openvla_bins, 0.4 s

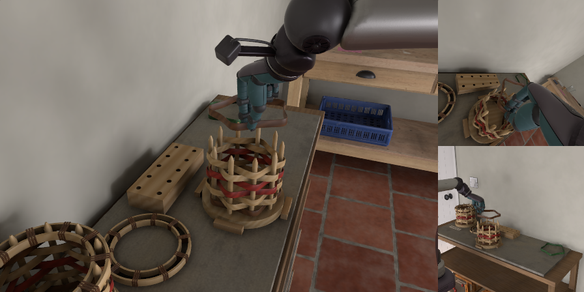R 55 -43 618, -4 81 59, -34 -56 75, 0, tips 16 40 123, 23 51 126, 6 51 125, -10 43 56, -22 42 51. Base. Camera 525, 1 -86 -52

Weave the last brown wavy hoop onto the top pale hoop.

126 152 139 129 130 128 0 128 128 128 128 128 128 128 128 128 128 128 128 128 128 128 128 128 128
